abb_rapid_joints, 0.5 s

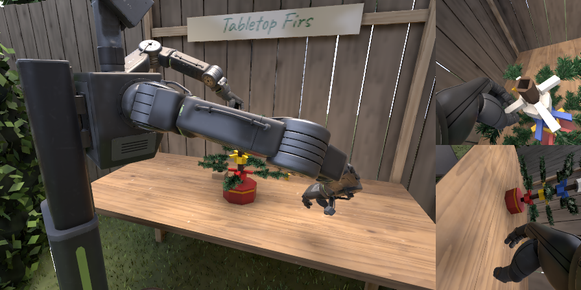R joints 69 67 -99 74 145 -41 -130, 542 -381 111, 50 0 -87, 1 100 0, 46, tips 13 10 104, 20 68 105, 6 68 105, -8 34 55, -18 33 50. L joints 125 25 -123 103 85 -43 71, 552 22 357, -4 -15 -99, -97 24 0, 13, tips 13 -25 105, 20 -50 106, 6 -51 106, -9 -36 47, -18 -35 43. Torso joints 709. Base. Camera -164 -704 541, 62 73 -29, 77 -64 0
T_ROB_R: MoveAbsJ [69.3,67.0,-98.8,73.9,145.4,-41.0,-129.6], vmax, fine, tool0;
T_ROB_R: g_MoveTo 45.6;
T_ROB_R: Set_thumb [12.9,10.1,104.3];
T_ROB_R: Set_index [19.7,68.2,105.3];
T_ROB_R: Set_middle [5.7,68.4,105.2];
T_ROB_R: Set_ring [-8.1,33.9,55.3];
T_ROB_R: Set_little [-17.5,33.0,50.1];
T_ROB_L: MoveAbsJ [124.9,25.4,-123.0,102.8,85.4,-43.0,71.4], vmax, fine, tool0;
T_ROB_L: g_MoveTo 12.8;
T_ROB_L: Set_thumb [13.2,-25.2,105.1];
T_ROB_L: Set_index [19.8,-50.4,106.0];
T_ROB_L: Set_middle [6.0,-50.9,105.5];
T_ROB_L: Set_ring [-8.9,-36.3,46.7];
T_ROB_L: Set_little [-18.3,-35.4,42.8];
Set_torso [708.8];
Set_base [0.0,0.0,0.0];

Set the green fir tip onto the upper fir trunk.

T_ROB_R: MoveAbsJ [69.3,67.0,-98.8,73.9,145.4,-40.9,-129.6], vmax, fine, tool0;
T_ROB_R: g_MoveTo 45.8;
T_ROB_R: Set_thumb [12.9,10.2,104.4];
T_ROB_R: Set_index [19.6,68.3,105.5];
T_ROB_R: Set_ring [-8.1,33.8,55.2];
T_ROB_R: Set_little [-17.3,33.0,50.3];
T_ROB_L: MoveAbsJ [127.6,31.0,-121.3,100.2,93.8,-45.3,56.5], vmax, fine, tool0;
T_ROB_L: g_MoveTo 36.7;
T_ROB_L: Set_thumb [13.2,-14.2,104.5];
T_ROB_L: Set_index [19.8,-63.8,105.0];
T_ROB_L: Set_middle [6.0,-63.7,104.9];
T_ROB_L: Set_ring [-8.8,-34.7,52.9];
T_ROB_L: Set_little [-17.9,-33.1,47.7];
Set_base [0.0,0.1,0.0];
